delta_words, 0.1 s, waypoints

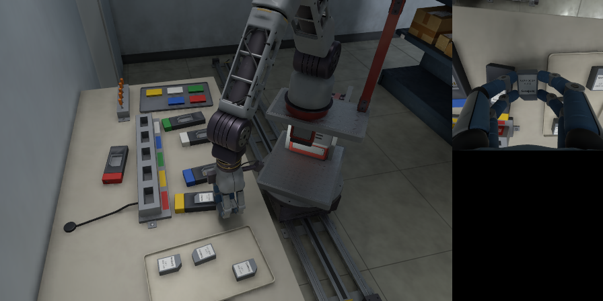R 7 681 550, -1 100 0, 32 0 -95, 30, tips 18 -23 146, 18 23 146, -18 23 146, -18 -23 146. Base. Camera 744, 0 66 75, 100 0 0

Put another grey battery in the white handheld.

R left 27 up 3 away 121 ccw 1 close 15t500517494i500474490m500474490r500526489 B500500500
